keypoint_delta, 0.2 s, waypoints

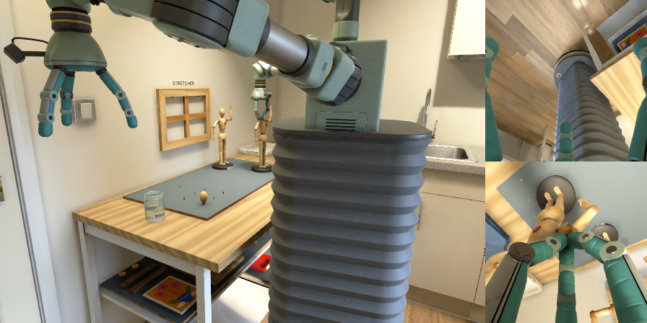R 90 169 1635, 0 100 0, -100 0 3, 0, tips 0 -7 148, 8 5 147, -6 4 148. L -284 69 557, 0 100 -1, -73 1 68, 142, tips 0 82 147, 71 -41 147, -71 -41 147. Base. Camera 475, 0 24 97, 100 0 0

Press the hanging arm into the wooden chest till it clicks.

R501508500504500500495500501t500504498i496498498m506496497 L500500500 B500500500
